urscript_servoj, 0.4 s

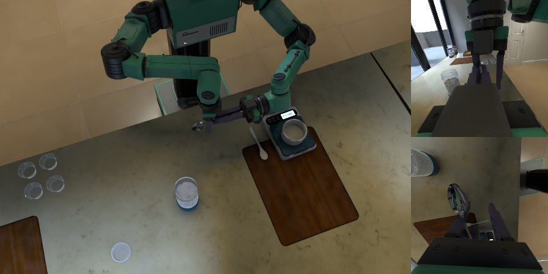R joints 112 39 -97 106 107 -93 -7, 468 -113 180, 2 -2 -100, -95 30 -2, 43. L joints 56 35 -50 98 133 -45 -63, 488 -93 236, -1 -100 0, -100 1 -2, 9. Torso joints 670. Camera 1028 -318 1363, -40 14 -91, 33 94 0
servoj([1.9504, 0.6824, -1.6848, 1.8442, 1.8601, -1.6205, -0.1194]) # right
rq_move(117) # right
servoj([0.9713, 0.6069, -0.8812, 1.7035, 2.3229, -0.7933, -1.1049]) # left
rq_move(228) # left
set_torso([0.670])

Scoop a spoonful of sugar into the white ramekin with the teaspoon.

servoj([1.9602, 0.6316, -1.7112, 1.7535, 1.8901, -1.6241, 0.0564]) # right
rq_move(102) # right
servoj([0.9669, 0.6207, -0.8917, 1.7421, 2.3244, -0.7826, -1.0920]) # left
rq_move(255) # left
